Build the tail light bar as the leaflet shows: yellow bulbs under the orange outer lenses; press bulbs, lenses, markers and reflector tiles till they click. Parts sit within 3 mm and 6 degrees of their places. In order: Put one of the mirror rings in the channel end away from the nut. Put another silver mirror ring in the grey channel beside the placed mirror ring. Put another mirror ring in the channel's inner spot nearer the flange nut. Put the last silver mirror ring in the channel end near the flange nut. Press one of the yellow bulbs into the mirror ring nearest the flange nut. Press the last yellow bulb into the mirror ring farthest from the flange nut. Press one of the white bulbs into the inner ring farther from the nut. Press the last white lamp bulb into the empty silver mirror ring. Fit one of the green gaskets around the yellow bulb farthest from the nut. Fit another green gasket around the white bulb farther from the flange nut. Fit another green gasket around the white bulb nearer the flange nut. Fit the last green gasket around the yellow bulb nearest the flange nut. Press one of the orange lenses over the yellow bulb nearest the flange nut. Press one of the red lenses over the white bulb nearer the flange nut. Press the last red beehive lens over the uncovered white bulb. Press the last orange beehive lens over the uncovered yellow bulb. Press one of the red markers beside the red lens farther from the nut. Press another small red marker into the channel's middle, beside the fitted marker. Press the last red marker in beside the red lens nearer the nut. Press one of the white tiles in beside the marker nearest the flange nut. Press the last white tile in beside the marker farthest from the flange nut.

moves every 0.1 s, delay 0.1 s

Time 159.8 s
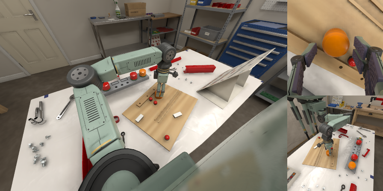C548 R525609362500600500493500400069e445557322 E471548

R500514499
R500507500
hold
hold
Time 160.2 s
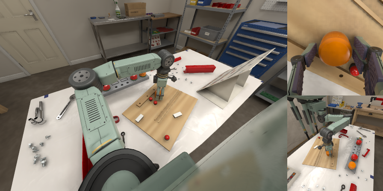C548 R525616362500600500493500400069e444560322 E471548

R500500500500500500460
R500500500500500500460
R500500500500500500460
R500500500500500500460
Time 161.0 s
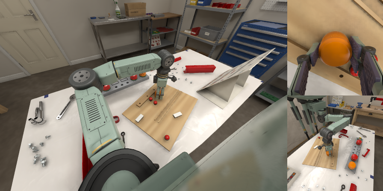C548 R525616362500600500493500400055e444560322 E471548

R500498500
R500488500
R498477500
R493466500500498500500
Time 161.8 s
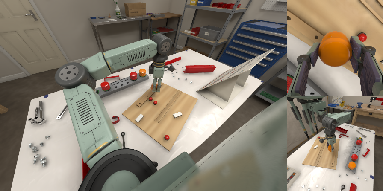C548 R516598363500600501499501400055e440552318 E471548

R448498502500492500500
R448500501500492501500e470507474
R448500501500491501500
R449501502500491501500
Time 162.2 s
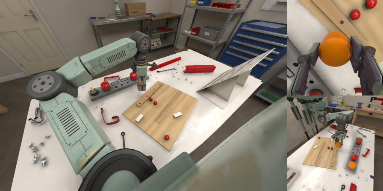C548 R493597363501600500512500401055e427554307 E471548

R449501502500491500500e480489470
R448500502499491500500e482486469
R448499502500491500500
R448500502500491501500
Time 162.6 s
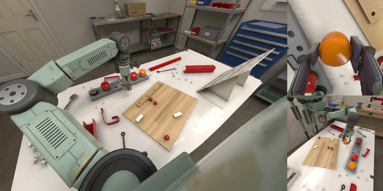C548 R470597364501600500525500403055e418551294 E471548

R449501501500491501500
R449500501500491501500
R447500502500491500500
R448500502500492500500
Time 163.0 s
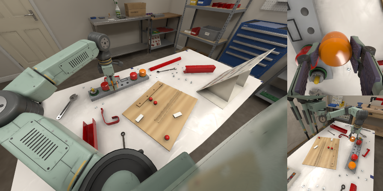C548 R448597365500600500538500408055e412552284 E471548

R448500502500492501500
R449500502500492501500
R451501502500493501500
R458505501500495501500
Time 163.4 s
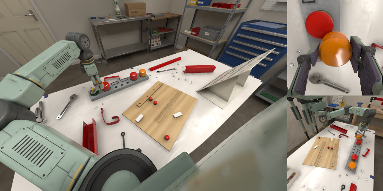C548 R425597365501600500549499413055e409554279 E471548

R468510501500496501500
R484515501
R496518500
R500512500501500500500
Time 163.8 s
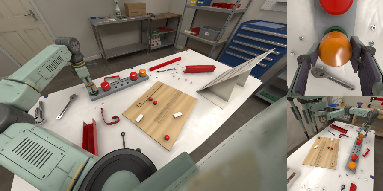C548 R414603366500600499553499415055e408556277 E471548

hold
hold
hold
R501503500
R501505499
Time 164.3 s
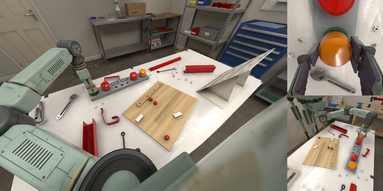C548 R413604366500600500553500415055e407558276 E471548

R500506499
R500505500
R501505500
R501505500
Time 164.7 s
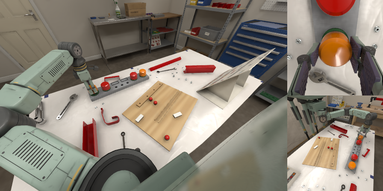C548 R414607365500600500553500415055e407559276 E471548

R500503500
hold
R500500500
hold
R500501500
R500504500
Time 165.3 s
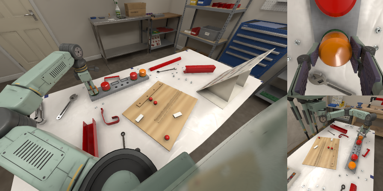C548 R414608365500600500553500415055e407559276 E471548

R500508500
R500510500
R500513500
hold
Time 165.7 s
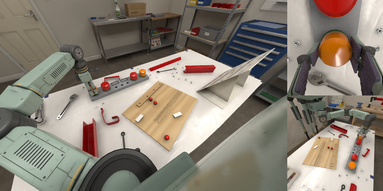C548 R414609366500600501553501415055e406560276 E471548

hold
R500505500
R500499500
R500497500
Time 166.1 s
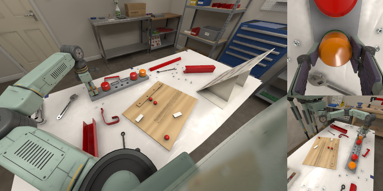C548 R414609366500600500553500415055e406560276 E471548

hold
hold
R500497500499500500514
hold
hold
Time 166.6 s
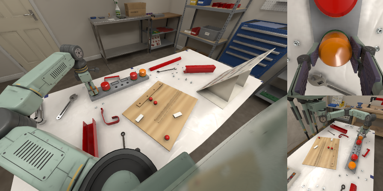C548 R414609365500600500553500415055e407560276 E471548

hold
hold
hold
R500495500
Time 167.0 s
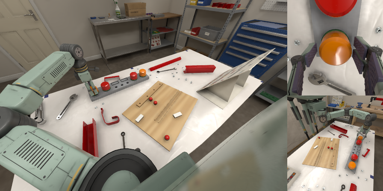C548 R414609365500600500553500415069e407559276 E471548

R500484500
R500476500
R500473500
R500479500
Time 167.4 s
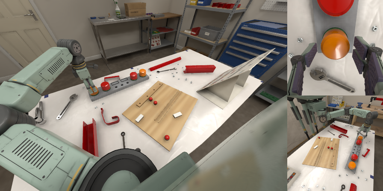C548 R414602365500600500553500415069e408556277 E471548

R500490500
hold
hold
hold
